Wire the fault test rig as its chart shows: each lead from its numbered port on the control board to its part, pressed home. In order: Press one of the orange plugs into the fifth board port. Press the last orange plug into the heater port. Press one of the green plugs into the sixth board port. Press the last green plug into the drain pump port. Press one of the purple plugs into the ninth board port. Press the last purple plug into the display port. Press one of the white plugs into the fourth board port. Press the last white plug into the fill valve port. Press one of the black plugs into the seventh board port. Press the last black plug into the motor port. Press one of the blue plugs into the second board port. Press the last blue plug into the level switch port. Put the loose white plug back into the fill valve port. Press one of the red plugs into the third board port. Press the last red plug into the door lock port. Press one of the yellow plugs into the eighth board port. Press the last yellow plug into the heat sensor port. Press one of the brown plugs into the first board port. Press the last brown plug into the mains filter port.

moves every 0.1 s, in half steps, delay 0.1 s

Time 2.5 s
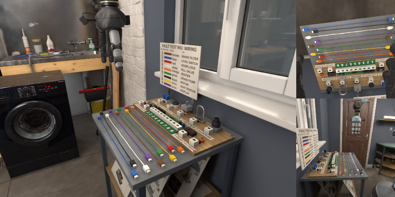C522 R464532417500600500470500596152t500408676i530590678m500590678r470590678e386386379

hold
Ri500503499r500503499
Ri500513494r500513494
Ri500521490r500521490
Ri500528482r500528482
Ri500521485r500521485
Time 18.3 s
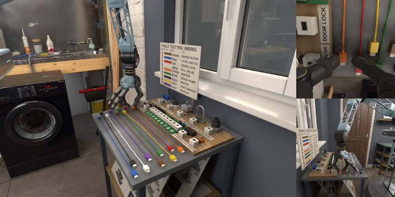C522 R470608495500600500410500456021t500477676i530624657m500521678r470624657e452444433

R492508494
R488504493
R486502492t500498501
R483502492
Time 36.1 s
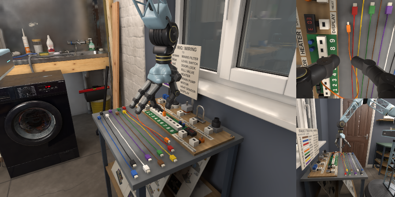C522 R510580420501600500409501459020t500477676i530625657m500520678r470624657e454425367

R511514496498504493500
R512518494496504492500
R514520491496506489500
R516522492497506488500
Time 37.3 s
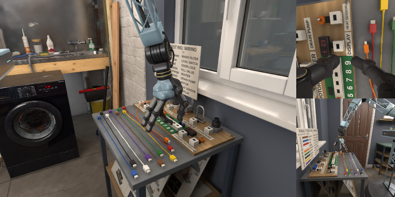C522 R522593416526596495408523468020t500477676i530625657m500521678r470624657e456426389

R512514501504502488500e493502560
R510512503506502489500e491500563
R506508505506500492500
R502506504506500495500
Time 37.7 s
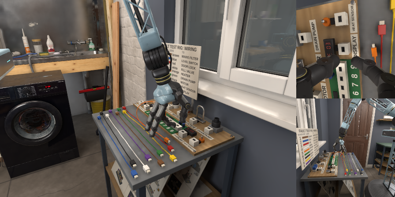C522 R524595417532595498409530470020t500477676i530625657m500521678r470624657e455427397

R499504504508500496500e484502565
R494502505508498499500e483502562
R491504506506498502500e483504560
R491506506506498505500e487508558
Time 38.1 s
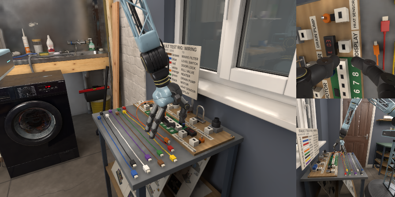C522 R523597418534594504410533471020t500477676i530625657m500521678r470624657e451427413

R487510508504494508500e488514556
R487512508503492510500e488518556
R484514505503492512500e490524557
R482512504502492514500e491524556
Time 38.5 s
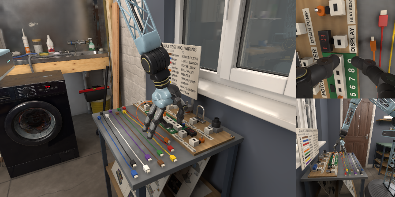C522 R520599420526596509409528468020t500477676i530625657m500521678r470624657e449431425

R482510501499492514500e489524554
R478510499496492515500
R478506496495492516500
R477502490494494515500
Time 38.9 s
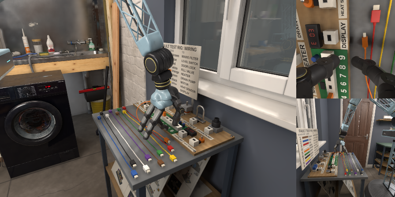C522 R516601420515598508409517462020t500477676i530625657m500521678r470625657e446435435

R478500489494496515500
R482498491493496512500
R484496491493496512500
R486496489493498510500
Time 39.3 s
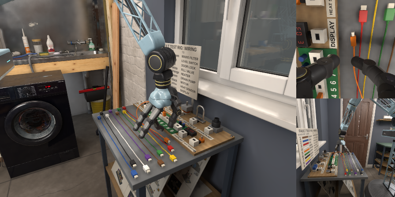C522 R512601418507600505409508459020t500477676i530625657m500521678r470624657e445438440

R488496489494500508500
R490496493495500506500
R494496495496500505500
R497498498498498503500
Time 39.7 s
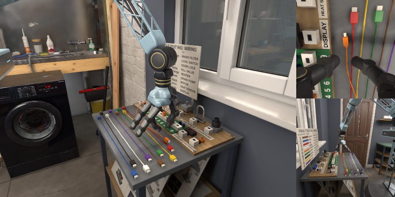C522 R509600416501600501409501459020t500477676i530625657m500521678r470624657e443440444

hold
hold
R502510491500494500500t500499500m500502500
R504520485500488500500t500498500
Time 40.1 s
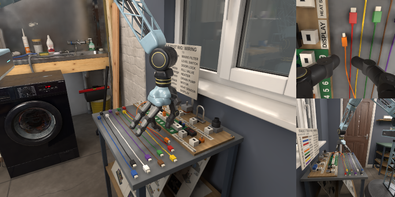C522 R509600415500600500410500457020t500477676i530625657m500521678r470624657e443441445

R507530480500484500500
R508532483500484500500
R504532488500490500500
R502530491500494500500
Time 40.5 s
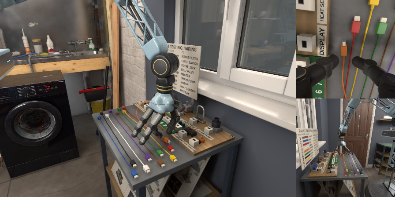C522 R510607412500600500415500448024t500475676i530625657m500522678r470624657e448445441

R500528497
R500522500
R500514500
hold
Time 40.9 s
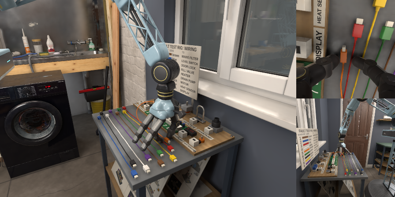C522 R511611412500600500416500447023t500476676i530625657m500522678r470624657e450448440

hold
Rt500503500m500497500
Rt500504500m500496500
Rm500496500
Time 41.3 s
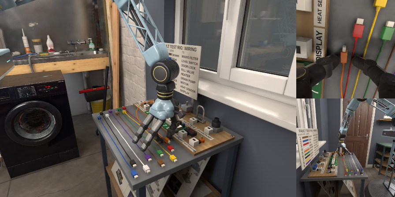C522 R511611412501600500415501447020t500477676i530625657m500521678r470624657e450448440

Rt500504500m500496500
Rt500504500m500496500
Rt500504500m500496500
Rt500504500m500496500
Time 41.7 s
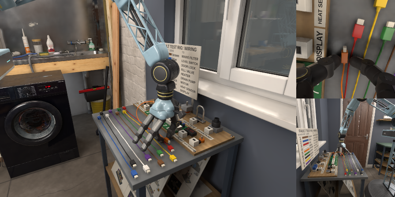C522 R511611412501600500415501447013t500480676i530625657m500516678r470624657e450448440

Rt500504500m500496500
Rt500504500m500496500
Rt500501500m500499500
Rt500503499i500497503m500494498r500497503
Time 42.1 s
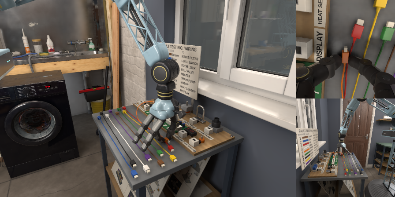C522 R511611411501600500415501447009t500481676i530625657m500514678r470624657e450448440

Rt500504498i500494505m500493497r500493506
Ri500493506
Rt500504499i500492506r500492506
Ri500492506r500492506
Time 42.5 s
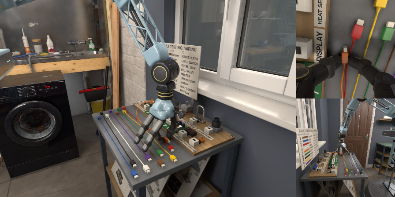C522 R511611411501600500415501447008t500481675i530619661m500513678r470619662e450448440

Ri500492506r500492506
Ri500492505r500492505
Ri500492505r500494504
R497494498
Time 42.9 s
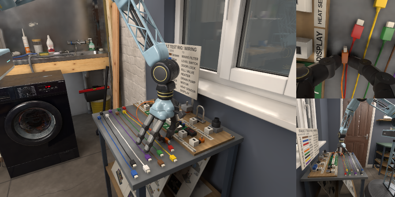C522 R511611411501600500415501447008t500481675i530608669m500513678r470608669e450448440

R498468499r500497502
R503442500499504502500
R511426496500510500500
R517438490500518500500
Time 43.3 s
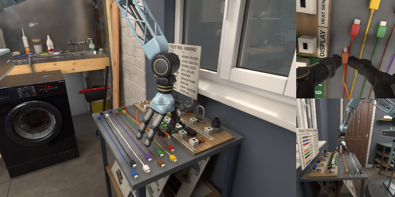C522 R511601411500600500414500449008t500481676i530606671m500513678r470606671e446442441

R530458483499530502500
R534480481499536502500
R537492480500540500500
R535498476500540500500
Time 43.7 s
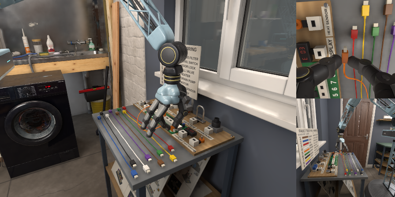C522 R518595407500600500404500472008t500481676i530606671m500513678r470606671e446443443

R535500476500540500500
R536502479500538500500
R537502477498538499500
R538502476500538497500
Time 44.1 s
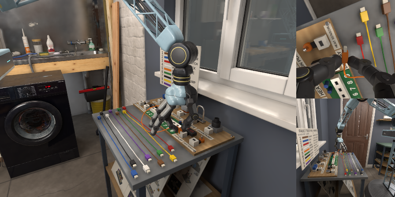C522 R525595402499600500400499501008t500481676i530606671m500513678r470606671e449450443

R542504474501538498500
R543510472500530500500
R543516472500518500500
R533518479
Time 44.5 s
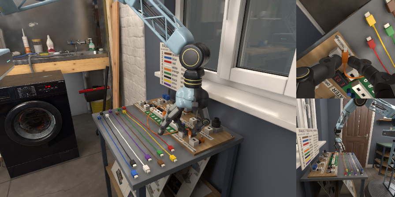C522 R534597397499600500403499522008t500481676i530606671m500513678r470606671e454458440

R517508488501502498500
hold
hold
hold
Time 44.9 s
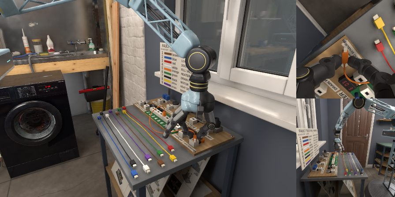C522 R537598395500600500403500523008t500481676i530606671m500513678r470606671e455459439

hold
R502516501498500499500
R503530502
R503534502
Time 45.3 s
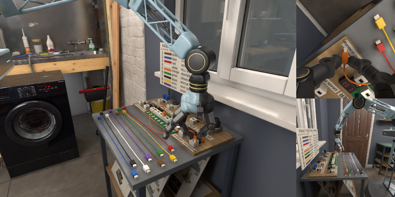C522 R537601396500600500403500523008t500481676i530606671m500513678r470606671e456462439

R500526500
R498516499
R500506500
R502486501503498500500
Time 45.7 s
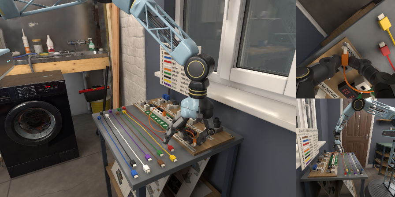C522 R537605396500600499403500523008t500481676i530606671m500513677r470606671e457464439

R499472504504496501500
R497474508510490500500
R494486511514484501500
R493494512520478503500
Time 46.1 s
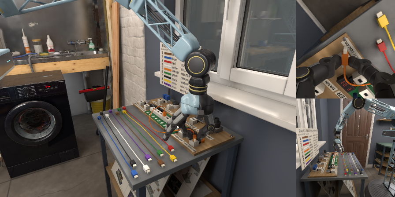C522 R537601397500600504402499518008t500481676i530606671m500513677r470606671e457460437

R491498518523476502500
R491500518526474502500
R491500518526474502500
R492500517526474502500
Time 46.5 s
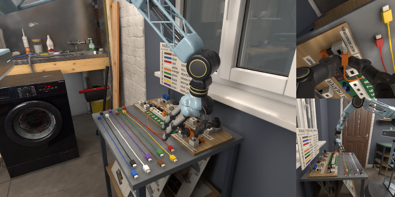C522 R535600402496597522400497497008t500481676i530606671m500512677r470606671e461455424

R494500518526474502500
R496498519526474502500
R493502520526474502500
R492508517528476503500
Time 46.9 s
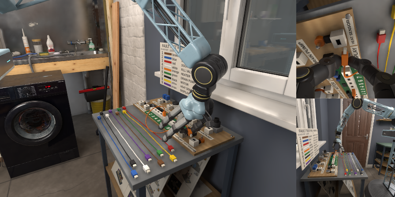C522 R533600406489592538403498478007t500481676i530606671m500512677r470606671e465456414

R495516514528480503500
R498524506525488504500
R500530500519496504500
R501524496
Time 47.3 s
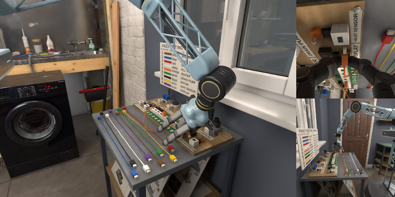C522 R532604408483584551405500468007t500482676i530606671m500513677r470606671e470463404

R502510494498500499500
R502496494486500495500
R502486494479502492500
R502484494473502490500
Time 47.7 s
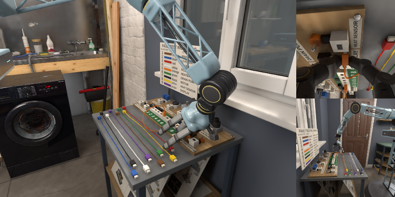C522 R533605407485588545405500468008t500482676i530606671m500513678r470606671e469462408

R502484491470500490500
R502486494473500492500
R502488494478500493500
R504490491478500493500
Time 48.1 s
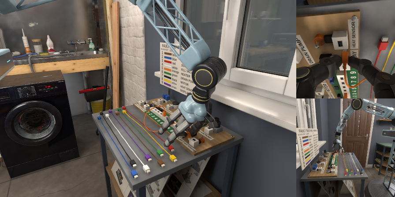C522 R534602405491595529405500469008t500482676i530606671m500513678r470606671e463456419

R503492492476500492500
R502494494478500493500
R501496496484500495500
R502498494490500497500
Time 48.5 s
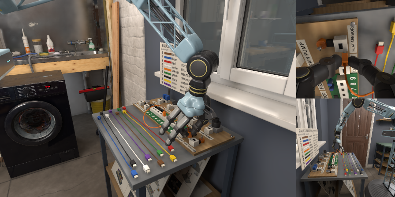C522 R534601403495599515405500469008t500482676i530606671m500513678r470606671e459455428

hold
R500500500
hold
hold
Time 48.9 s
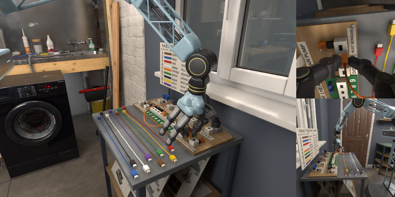C522 R534601403496599513405500468008t500482676i530606671m500513678r470606671e459455430

hold
hold
Rt500506498i500501500m500492497r500501499
R500498500t500513495m500482492
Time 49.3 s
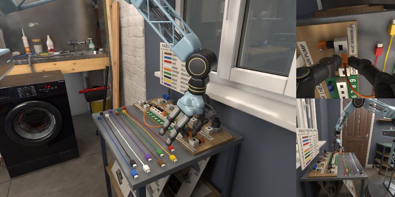C522 R534601403496599513405500468008t500482676i530606671m500513678r470606671e459455430

R501486498500498500500t500520491i500498501m500472486r500499501
R505474496499494502500t500521490i500495503m500469483r500494503
R510476490499488504500i500494503r500492504
R516486485498484506500i500493503
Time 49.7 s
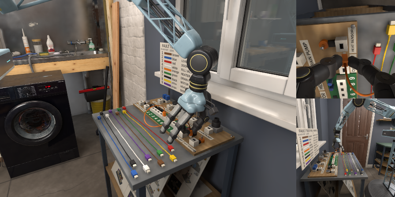C522 R535597402495599512406499466005t500483675i530604672m500512677r470603672e458454430

R517494480498484506500i500494503r500494503
R514496485499486504500i500495502
R507498490
hold
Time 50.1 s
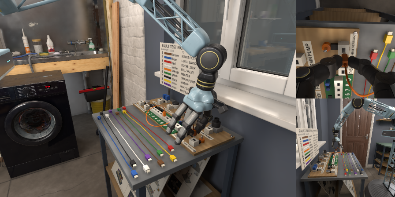C522 R538596399490599510411495456005t500483675i530596675m500512677r470596676e461457427

hold
Ri500499501r500499500
hold
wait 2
R503504500507500508500
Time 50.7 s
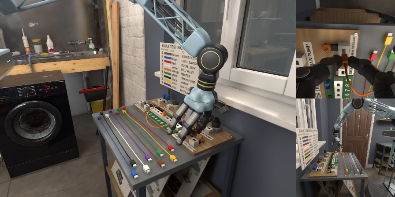C522 R538596399490599510410496456005t500483675i530595676m500512677r470594676e461457427

R505510496512500514500
R505516494510500510500
R501518498
R500516503
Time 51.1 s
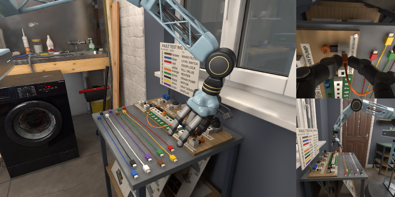C522 R539599399484597516411493455005t500483675i530595676m500512677r470595676e464462422

R500514500
R500510497502500501500
hold
hold
